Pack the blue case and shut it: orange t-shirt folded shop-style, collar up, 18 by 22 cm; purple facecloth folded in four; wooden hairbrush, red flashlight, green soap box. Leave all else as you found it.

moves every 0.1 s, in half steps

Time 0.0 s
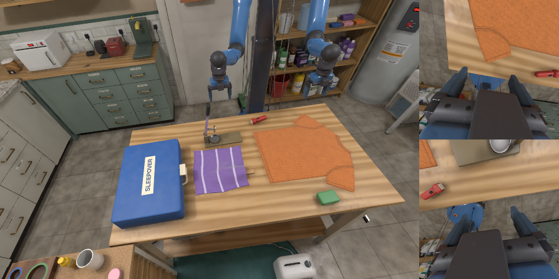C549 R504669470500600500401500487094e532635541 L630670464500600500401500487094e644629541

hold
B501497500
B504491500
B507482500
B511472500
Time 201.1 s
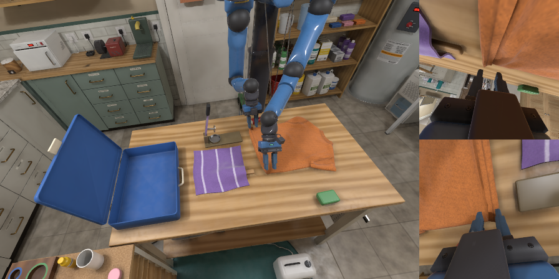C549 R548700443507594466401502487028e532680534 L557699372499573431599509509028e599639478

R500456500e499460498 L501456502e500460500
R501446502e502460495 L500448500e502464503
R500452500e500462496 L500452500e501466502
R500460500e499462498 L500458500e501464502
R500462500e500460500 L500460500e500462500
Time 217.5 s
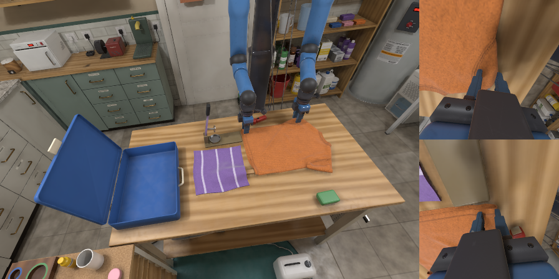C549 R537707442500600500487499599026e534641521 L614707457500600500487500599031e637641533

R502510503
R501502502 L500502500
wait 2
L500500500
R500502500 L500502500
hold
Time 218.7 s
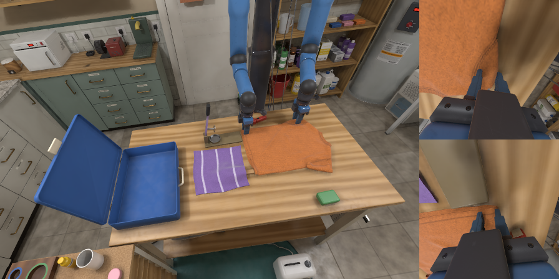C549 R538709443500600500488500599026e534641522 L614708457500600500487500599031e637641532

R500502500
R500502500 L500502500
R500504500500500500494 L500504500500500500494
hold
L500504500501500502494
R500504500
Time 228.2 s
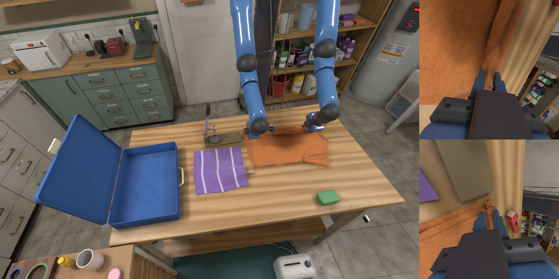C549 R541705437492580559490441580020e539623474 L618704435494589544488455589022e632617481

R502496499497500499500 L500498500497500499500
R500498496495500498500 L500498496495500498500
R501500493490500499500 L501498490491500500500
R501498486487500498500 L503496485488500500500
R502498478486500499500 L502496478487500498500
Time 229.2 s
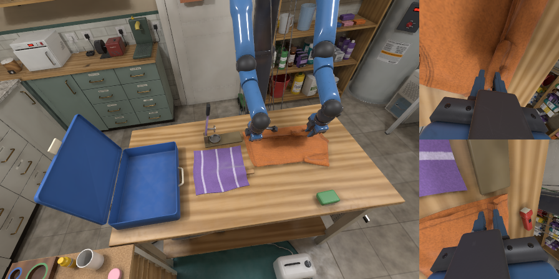C549 R542703425495592540488460591020e538625477 L619702424496597526488474596022e632620485

R502496467485500497500 L502494471487500498503
R502496467485500497500 L501494474489500497500
R503496464485500497503 L501494474490500499504
R502496462486500499500 L502496476490500499500
R502496460486500499500 L503496473490500499500
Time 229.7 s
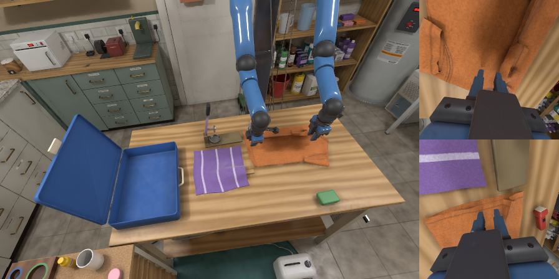C549 R543702414497596526488473596023e538624476 L620700417498599516487484598026e632619484

R504496459483500498500 L500494472490500499500
R502496460483500498500 L500494472490500499503
R501496458485500497500 L501494474491500500500
R502494455485500497500 L501494474491500500500
R502494455483500498503 L501494474492500498500
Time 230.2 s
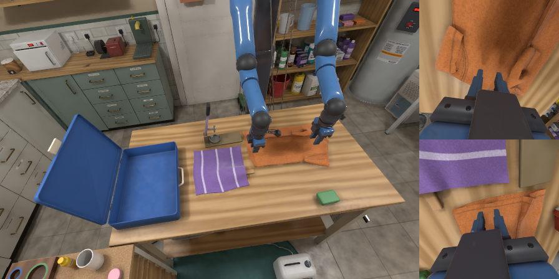C549 R544701402499599511487489599023e538622473 L620699409499600507487493599029e632617481

R501494453483500498500 L500494472492500498503
R502494451485500497500 L502494471490500499500
R503494452486500499500 L502496476490500499500
R500496472 L500496484
R501498493497500499500
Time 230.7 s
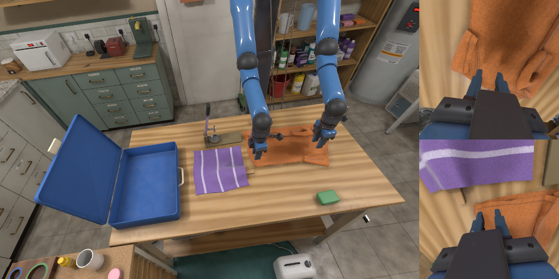C549 R544700392500600501487499599026e538618468 L621698403500600500487500599032e631614478

hold
hold
R500498500
hold
hold
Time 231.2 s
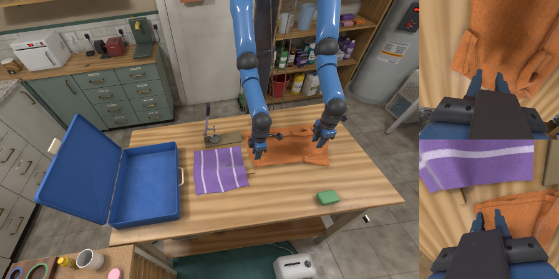C549 R544700392500600500487500599026e538618468 L620698403500600500487500599032e631614478

hold
L500498500
hold
Re499514507 Le500514504
Re500524509 Le502524508
Re500528509 Le500528509
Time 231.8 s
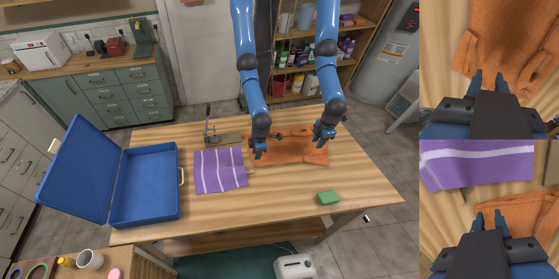C549 R544700392500600500487500599026e538621469 L620698403500600500487500599032e631617479

Re499528507 Le502528508
R500498500e499532507 Le502532508
Re499534507 Le502536508
Re499538507 L500498500e501538506
Re499540507 Le501542506
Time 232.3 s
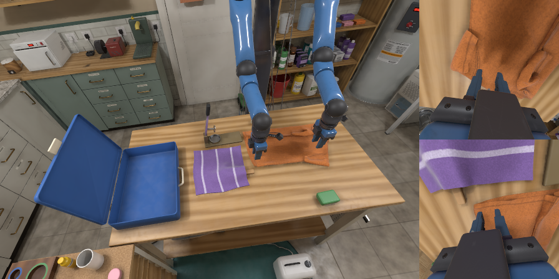C549 R544700392500600500487500599026e538630471 L620698403500600500487500599032e632627481

R500498500e500542504 Le501542506
Re499542503 Le500544504
Re501542502 Le501544502
Re500542500 Le501542502
Re500540500 Le500540500
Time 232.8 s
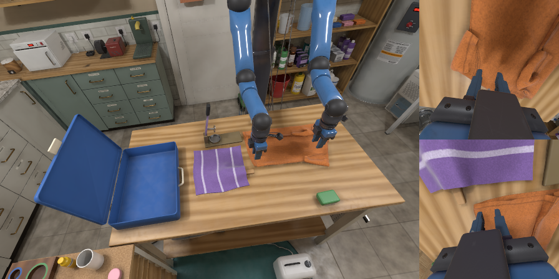C549 R544700392500600500487500599026e538642472 L620698403500600500487500599032e632639482

Re501538497 Le499540498
Re501538497 Le499538498
Re501538497 Le500538496
Re500538496 Le500538496
Re502536495 Le500538496
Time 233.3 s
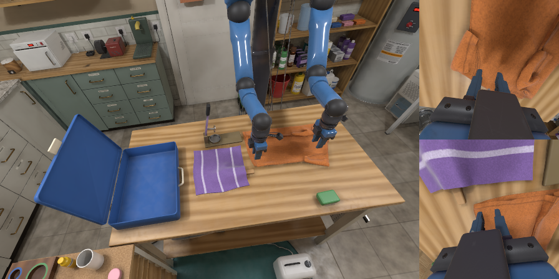C549 R544700392500600500487500599026e538653471 L620698403500600500487500599032e632650481

Re501534493 Le499534494
Re502530495 Le499530494
Re502526495 Le499526494
Re502524495 L501500502e500522496
R500502500e500520496 Le500520496
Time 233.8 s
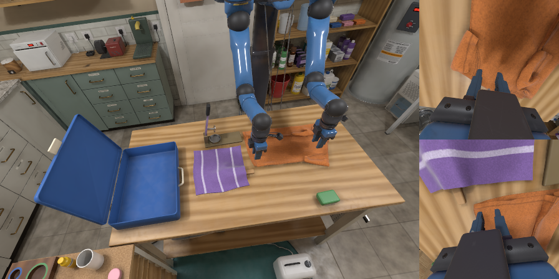C549 R544700392500600500487500599026e538661469 L620698403500600500487500599032e631658480

Re501516497 Le500516496
L500502500
Re501510497 Le499508498
hold
hold
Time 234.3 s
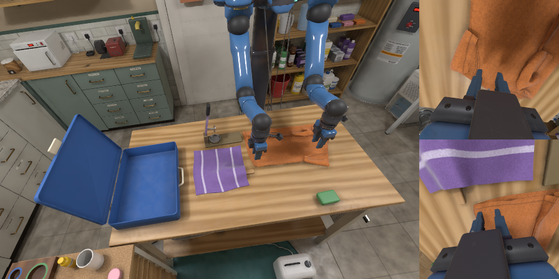C549 R544700392500600500487500599026e538664468 L621698403500600500487500599032e631661479

hold
hold
R502502495 L501502481
R501504490 L503504461
R502504487 L505506456
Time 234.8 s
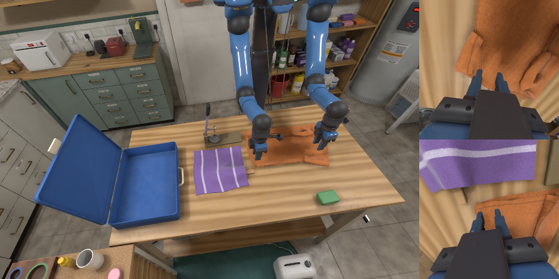C549 R544700391500600500487500599026e538663467 L621698400500600500487500599032e631658476

R503504485 L505506456
R503502485 L505504456
R502502487 L505504456
R502502487 L505504456
R502502487 L504502459
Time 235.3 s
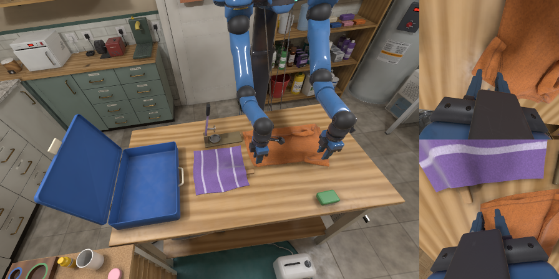C549 R545701387500600500487500599026e538660464 L622700386500600501487499599032e631644465

L502502476
L501500493
hold
hold
hold
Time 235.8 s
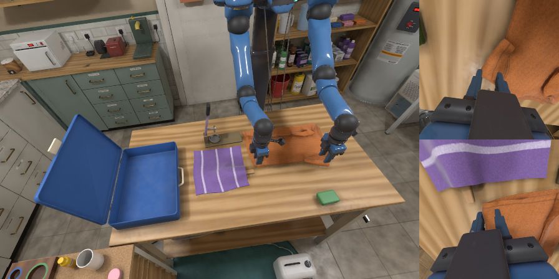C549 R545701386500600500487500599026e539660464 L623700383500600500487500599032e631639462

hold
R499502498 L503502501
L506504503
R498500501498502501500 L507504505
R498502501 L506504503498502501500
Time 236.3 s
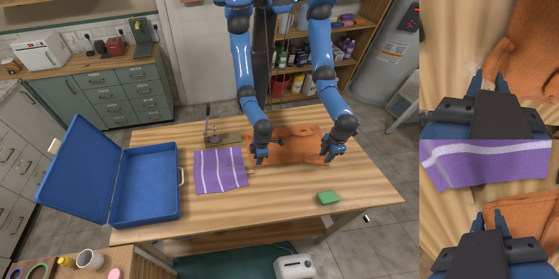C549 R545702386500600500488500599026e539660464 L624701384500600501487499599032e632641463

L504502503
hold
hold
hold
R500508500e500512500 L500508500e500512500
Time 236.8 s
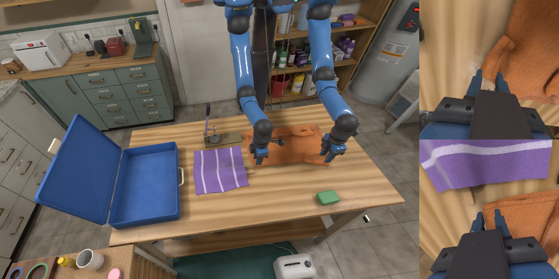C549 R545702386500600500488500599026e539660464 L624702384500600500488500599032e632642464

R500522500e500526500 L500522500e500526500
R500530500e500532500 L500532500e500534500
R500526500e500528500 L500526500e500528500
R500514500 L500512500
L501502502499500498497
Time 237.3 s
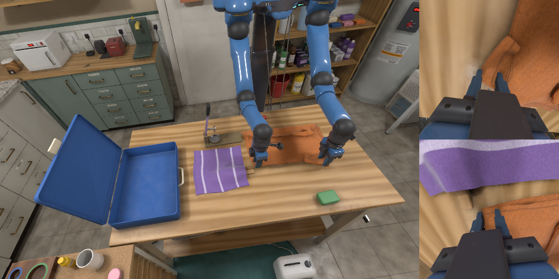C549 R545708385500600500488500599026e539666464 L624708384500600500488500599032e632648464

R499498503
hold
L500500500
hold
hold
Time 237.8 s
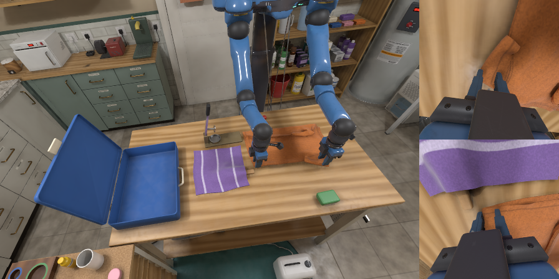C549 R545708386500600500488500599026e538666464 L624708384500600499488501599029e632648464

hold
hold
R500502500 L500502500
R500506500 L500504500
R500506500 L500504500
R500506500 L500504500
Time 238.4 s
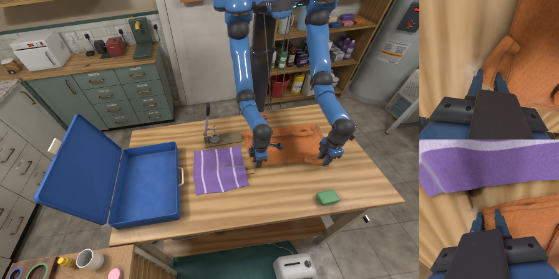C549 R545709386500600500488500599026e538666464 L624708384500600499488501599028e632648464

R500506500
R500508500 L500502500
L500504500
R500506500 L500506500
hold
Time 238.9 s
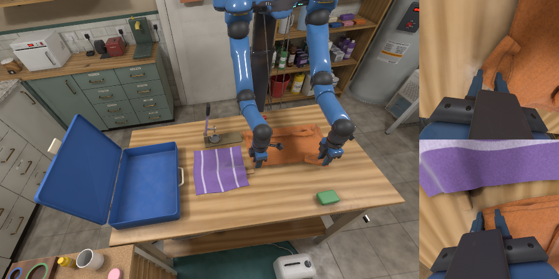C549 R545709386500600500488500599026e538666464 L624709384500600499488501599028e632648464

R500506500500500500494 L500504500501500502495
L500506500
R500508500 L500506500502500499495
hold
hold
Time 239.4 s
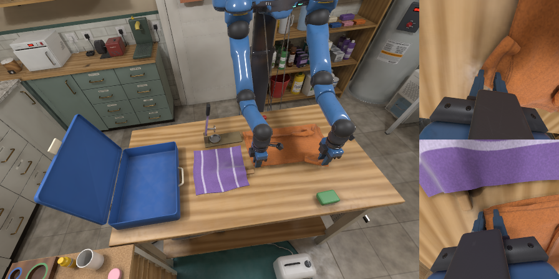C549 R545709386500600499488500599020e538666464 L624709384500600500488500599024e632648463

hold
R500506500500500500494 L500506500500500500493
hold
R500508500500500500495 L500506500500500500494
hold
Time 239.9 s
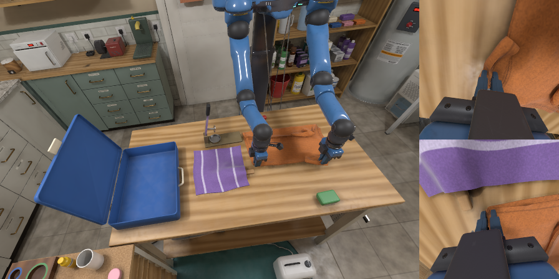C549 R545709386499600499488501599010e539666464 L624709384500600499488501599011e632648464

R500508500502500499497 L500506500501500502496
hold
hold
hold
hold
hold
hold
hold
hold
hold
L500508500
hold
L500506500
hold
hold
hold
hold
hold
hold
hold
L500508500
hold
L500506500
hold
hold
hold
hold
hold
hold
hold
hold
hold
hold
hold
L500508500
hold
L500506500
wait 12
L500508500
hold
L500506500
hold
hold
R500510500
R500508500
hold
hold
R500508500500500500497 L500508500502500499497
hold
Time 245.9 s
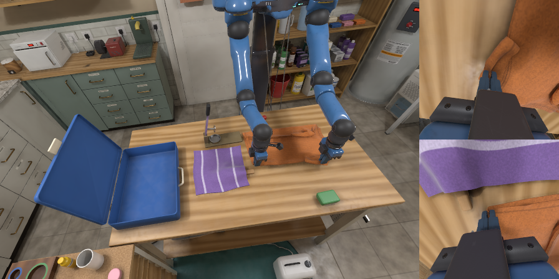C549 R545709386500600499488501599005e538666464 L624709384500600500488500599006e632648464

hold
hold
hold
hold
L500506500500500500497
hold
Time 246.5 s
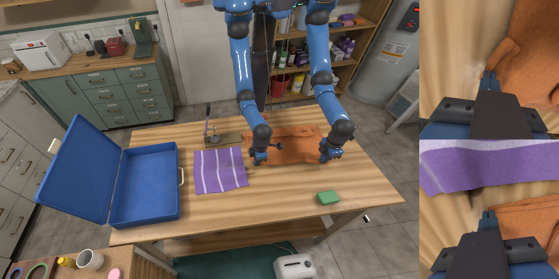C549 R545709386500600499488501599003e538666464 L624709384500600499488501599003e632648464

hold
R500500500495498498500 L500496500495498498500
R499490503487498498500 L499484503487498498500
R498484505485500497500 L498478505486500499500
R500482509485500497500 L499476510486500499500
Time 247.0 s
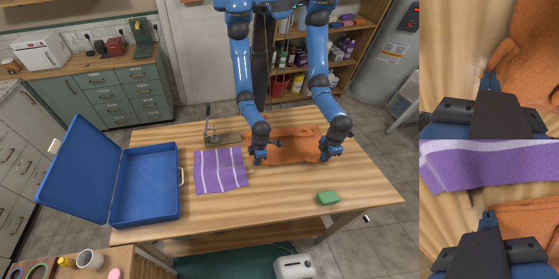C549 R545708386501600492487508599003e538670468 L624706384501600492487508599003e632656469

R500482509486500499500 L500476512485500497500
R499484507486498499500 L499480514485500497500
R499488507483498498500 L497482515483500498500
R499490510480500497500 L498484517480500497500
R498490513480500497500 L498484522480500497500
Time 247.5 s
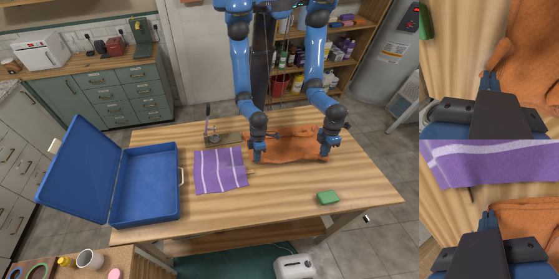C549 R545704388503597476487524596003e537677476 L624701388503597476488524596003e632667479

R498490513480500497500 L498484524480500497500
R501490513480500497500 L500486525480500497500
R501492513480500497500 L500490525480500497500
R500496512480500497500 L497494523483500498500
R498498513482500496500 L497496523483500498500
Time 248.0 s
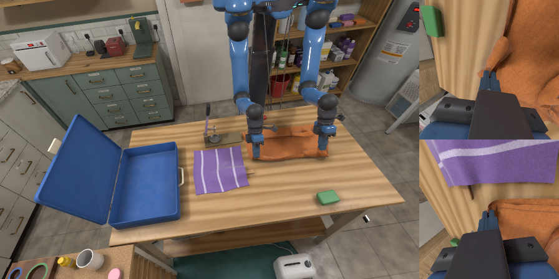C549 R544701392506591458488542590003e536684488 L623697395505591458488542590003e632678491

R499500514483500498500 L498500524483500498500
R499502514483500498500 L499504526483500498500
R499504514483500498500 L500506525483500498500
R499504514485500497500 L499508523485500497500
R500504512485500497500 L498508522485500497500
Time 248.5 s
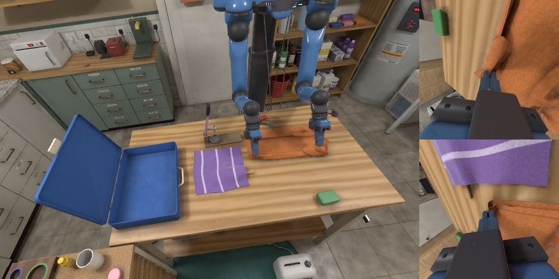C549 R544702396508583444489556582003e535689500 L623698402507583445489556582003e633685505

R500504512484500500500 L497510520485498497500
R500506512486500499500 L497512520486500499500
R500506512487500498500 L498510517487500498500
R500508512490500499500 L499512514490500499500
R499510510490500499500 L501514513490500499500
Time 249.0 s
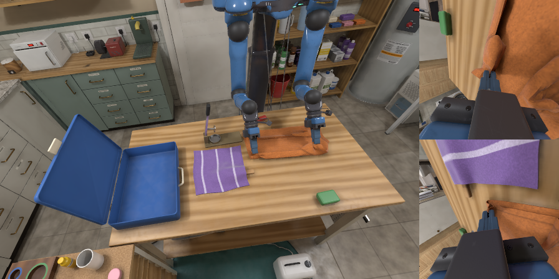C549 R544704399509575435490566575003e534692510 L622701407508575435490566575003e634690516

R499510510490500499500 L501516513490500499500
R499510510490500499500 L500516512490500499500
hold
L499502503
hold
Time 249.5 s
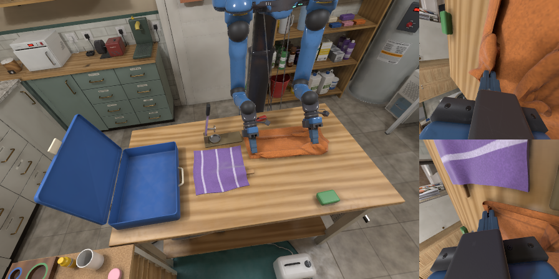C549 R544705401509571430490571570003e534693516 L622704409509571430491570570003e635691522

hold
hold
hold
R500496504 L499492510
R500492509 L499484519
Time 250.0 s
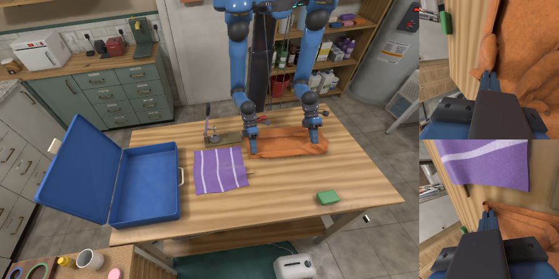C549 R544705401509571430490570570003e534693516 L622704410509571430491570571003e635691523

R500492509500502500500 L499484523
R500492509 L498486524497500499500
R500494509 L498490524
R499496510 L499494523
R499498510 L499498523
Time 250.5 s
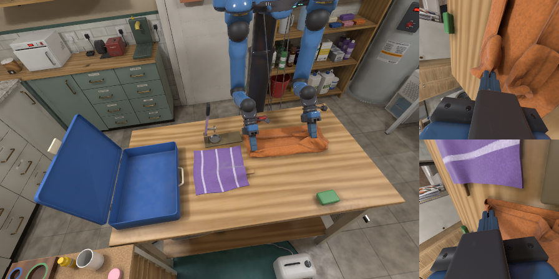C549 R544704404509571430491570570003e534693518 L622700417509570430491571570003e636692528

R498500508 L498500524
R499502507 L498502524
R500502509 L498504524
R499502510 L498508524
R498504508 L497508523
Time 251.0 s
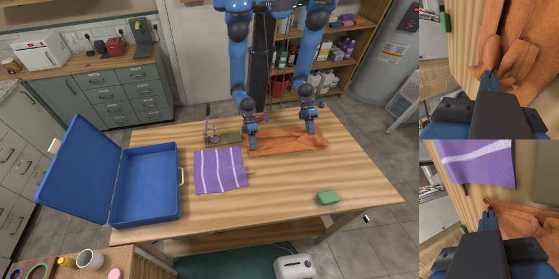C549 R543704406509571430491570570003e534693521 L621701423509570430491571570003e638693534

R498504505 L499506514
L500502504
hold
hold
hold
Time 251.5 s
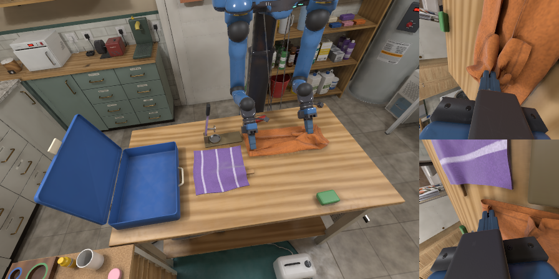C549 R543705407509571430491570571003e534693522 L621702425509570430491571570003e638693536

R500496500499500498517 L500498500500500500519
L498498501
R500496500 L498498501
R500496500498500501500 L499498503500502500500
R501498502
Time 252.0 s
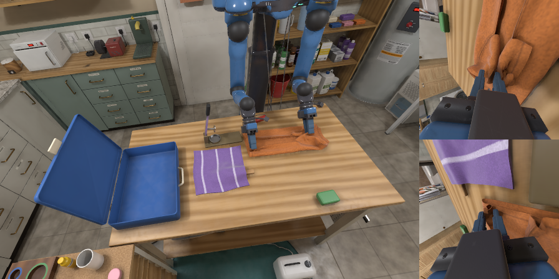C549 R543704407509571430492571570020e534693522 L621702425509570430491571570022e638693536

R500500504500500500500 L500498504503500501500
R498500508503500501500 L499496507
R499500510505500502500 L499496510505500502500
R499498514507500501500 L499496514507500501500
R500496516509500500500 L499494514509500500500
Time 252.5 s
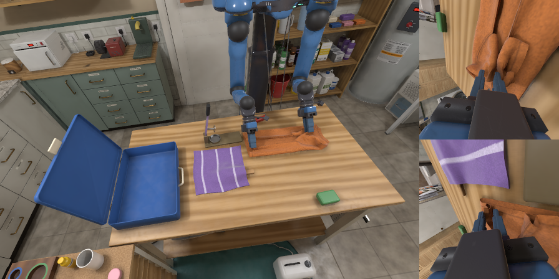C549 R543704409509573432491569572020e534693522 L621701428508573432491568573022e638693536

R498496517510500501500 L498494517510500501500
R498494517508500502500 L499490519508500502500
R498492522507500501500 L498488522507500501500
R499490526509500500500 L498488524509500500500
R499490526510500501500 L499488526510500501500
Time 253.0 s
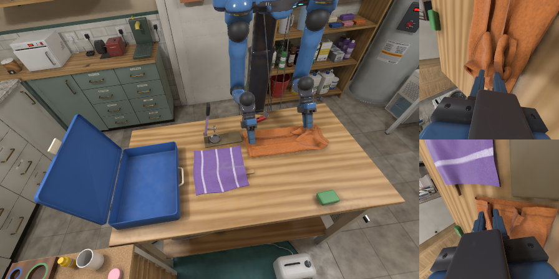C549 R542702415508578438491562578020e534693522 L620699433508579439490562578022e638693534

R498490524508500502500 L498488524508500502500
R499494514 L499492514
R501498506
R501500502502500499500
R500500500
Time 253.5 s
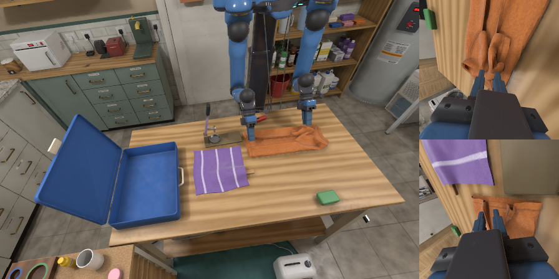C549 R542701418507580441490559580020e534693522 L620697437507581442490559580022e637693534

hold
R500498500 L500498500
R500488500e500490500 L501488502e499490498
R500472500e500474500 L501472502e499474498
R500460500e500462500 L500460500e499462498
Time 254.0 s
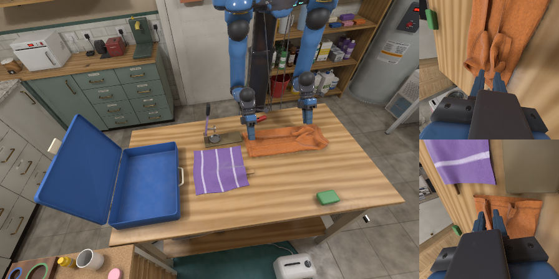C549 R542698418508581441490559580020e534691521 L620694437507581442490559580022e637691534

R500454500e499458498 L500454500e498458497
R500456500e500458500 L500458500e499458498
R500468500e500462504 L500468500e502462503
R500484500e500478504 L500484500e502478503
hold
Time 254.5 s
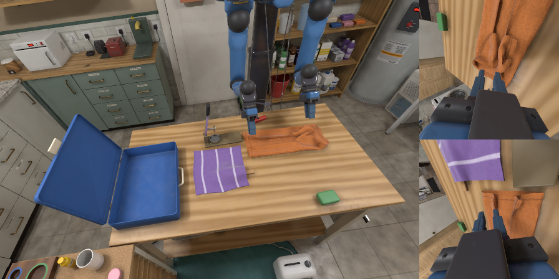C549 R542688418508581442490559580020e534681521 L620684437507581442490559580022e637681534

hold
hold
hold
R511498496501472518503 L505500504501490506500
R522498490502444536504 L509500508504480511503
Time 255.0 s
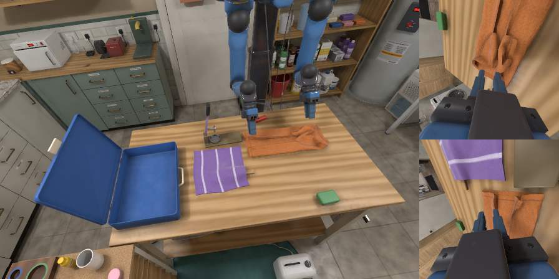C549 R543688418508581442480558579020e534681520 L620684437507581442486558580022e637681534

R527498487505434541500 L511500508503476514500
R530500488505434541506 L510502506503476514504
R534498488505434541500 L508504507503476514500
R535498489505436541500 L508502507503478514500
R537498488503434542500 L508502507503478514500
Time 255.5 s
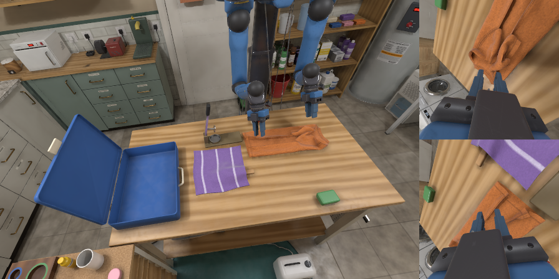C549 R552688414508587451419534547026e536679510 L623685439508584447461552576026e637681533

R540498489504434539504 L507504505503476514503
R544498489504432535500 L507504505504476516500
R548498487504430532500 L507504505503478514500
R552500487506430531500 L507504505503478514500
R558500488505432529503 L507504505505478513503
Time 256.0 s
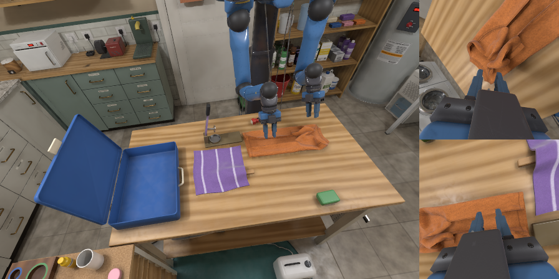C549 R565688411507591460401501485030e542676500 L625686440508587452438542566029e638681532

R560498489505432529500 L506504503503476514500
R563498490505430529500 L504504503503476514500
R562500492505430529500 L504504503503478514500
R561500493507430528503 L504504503503478514503
R560500496507428524500 L504504503504476511500
